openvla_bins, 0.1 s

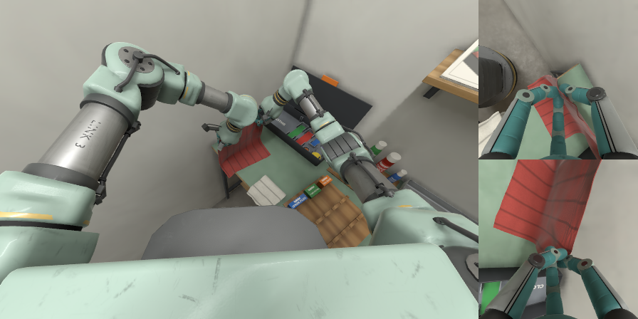R 83 -170 757, -45 38 81, -42 -89 18, 11, tips 0 8 142, -15 12 139, -4 -12 143. L -75 -63 696, -38 35 86, -54 -84 10, 0, tips 0 10 144, 3 -4 142, -7 -4 143. Base. Head -3 56. Camera 1491, 0 -55 -83

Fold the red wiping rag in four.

128 128 129 128 128 128 77 128 128 128 128 128 128 128 128 128 127 128 128 128 128 128 35 128 128 128 128 128 128 128 128 128 128 128 128 128 128
